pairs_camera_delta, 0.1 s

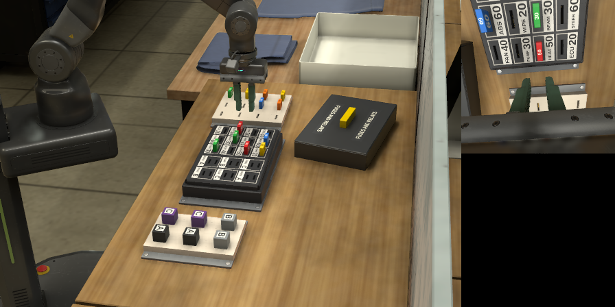R 37 -121 1935, 5 87 49, -97 -7 22, 22. Base. Camera 963, -4 -87 -50

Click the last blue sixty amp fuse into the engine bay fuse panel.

position x=+15 y=-25 z=+43 rotation rx=+0.1 ry=-0.1 rz=+0.1 | base forward=+0 left=+0 turn_left=+0.0
